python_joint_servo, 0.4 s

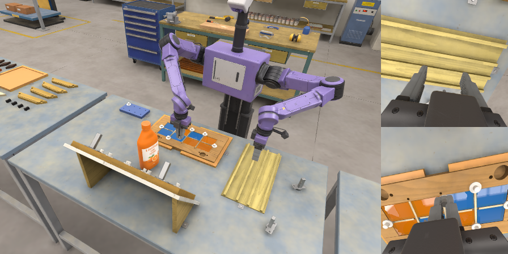R joints 120 6 43 85 -31 -67 64, 521 -35 67, 0 -1 -100, 14 -99 1, 11. L joints 140 72 34 116 -53 -93 -18, 441 351 107, 0 0 -100, -99 -14 0, 67. Torso joints 801. Base. Camera 1292 537 865, -66 -44 -61, -58 82 4
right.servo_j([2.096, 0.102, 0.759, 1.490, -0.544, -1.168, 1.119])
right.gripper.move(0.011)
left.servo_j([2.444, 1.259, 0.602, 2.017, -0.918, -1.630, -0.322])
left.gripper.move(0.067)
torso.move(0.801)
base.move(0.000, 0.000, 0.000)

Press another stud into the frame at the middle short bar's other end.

right.servo_j([2.064, 0.069, 0.751, 1.464, -0.559, -1.132, 1.119])
right.gripper.move(0.000)
left.servo_j([2.444, 1.261, 0.602, 2.016, -0.918, -1.630, -0.324])
